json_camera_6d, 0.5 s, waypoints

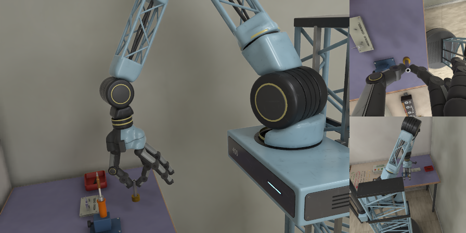R -124 194 1015, 14 95 29, 99 -12 -7, 6, tips 0 -16 175, 30 111 167, 0 13 178, -30 111 168. Camera 591, -7 -96 -29
{"arm": {"position": [-0.124, 0.194, 1.015], "rotation": [0.026, -0.296, 0.955, 0.990, -0.125, -0.066], "gripper": 0.006, "thumb": [0.000, -0.016, 0.175], "index": [0.030, 0.111, 0.167], "middle": [0.000, 0.013, 0.178], "ring": [-0.030, 0.111, 0.168]}}

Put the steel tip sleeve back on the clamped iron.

{"arm": {"position": [-0.141, 0.093, 0.978], "rotation": [-0.173, -0.269, 0.947, 0.975, -0.184, 0.126], "gripper": 0.000, "thumb": [0.000, -0.004, 0.171], "index": [0.030, 0.095, 0.176], "middle": [0.000, -0.005, 0.170], "ring": [-0.030, 0.096, 0.176]}}
